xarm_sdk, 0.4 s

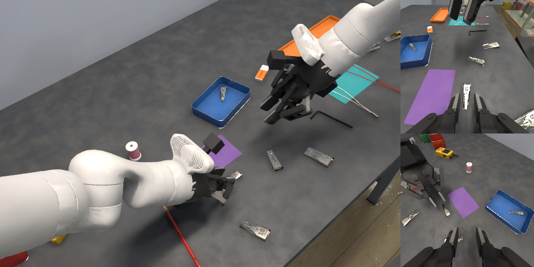R 489 -70 132, 29 52 -80, 89 -46 2, 32. L 456 83 52, 12 -70 -70, -99 -17 0, 25. Camera 146 272 640, 57 -28 -77, -52 -85 -8
right.set_servo_cartesian([489.3, -70.4, 132.0, 178.7, -36.8, 63.1])
right.set_gripper_position(315)
left.set_servo_cartesian([455.5, 83.1, 51.6, -179.9, -45.4, -80.2])
left.set_gripper_position(245)

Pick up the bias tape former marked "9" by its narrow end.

right.set_servo_cartesian([458.6, -69.3, 131.1, 179.5, -37.6, 80.4])
left.set_servo_cartesian([455.6, 83.1, 51.6, -179.9, -45.3, -80.2])
